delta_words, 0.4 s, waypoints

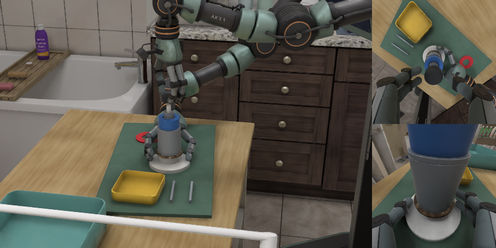R -45 723 1361, 0 41 -91, -99 -10 -4, 84, tips 0 -51 145, 12 49 147, -12 50 146. L -46 544 1359, 0 100 0, -51 0 86, 48, tips 0 33 145, 12 -32 146, -12 -31 146. Base. Camera 757, 0 42 91, 100 0 0

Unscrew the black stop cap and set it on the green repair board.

R right 1 down 10 away 2 tipaway 1 close 15t500505500i500501500m500493500 L down 1 cw 53 open 1t500500500i500499500m500499500 B500500500
